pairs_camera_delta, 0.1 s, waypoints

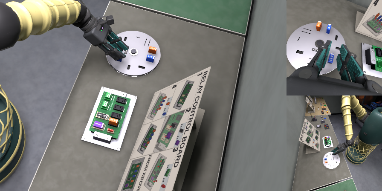R -88 -162 1496, 64 54 55, -27 83 -49, 27. Camera 1296, 8 -49 -87

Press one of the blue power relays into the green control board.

position x=-1 y=+8 z=+15 rotation rx=+0.0 ry=+0.0 rz=-0.1
